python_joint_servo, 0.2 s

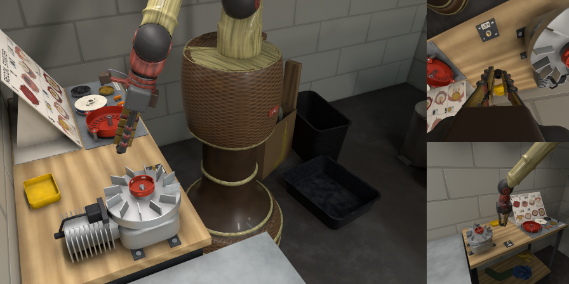R joints 73 18 32 86 -30 38 -98, 134 -630 135, -25 -25 -94, 73 -68 -1, 18. Torso joints 245. Base. Camera 831 -1110 718, -52 62 -58, 77 64 0
arm.servo_j([1.274, 0.313, 0.551, 1.503, -0.521, 0.666, -1.706])
arm.gripper.move(0.018)
torso.move(0.245)
base.move(0.000, 0.000, 0.000)

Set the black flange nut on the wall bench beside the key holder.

arm.servo_j([1.274, 0.366, 0.603, 1.486, -0.589, 0.587, -1.623])
arm.gripper.move(0.009)
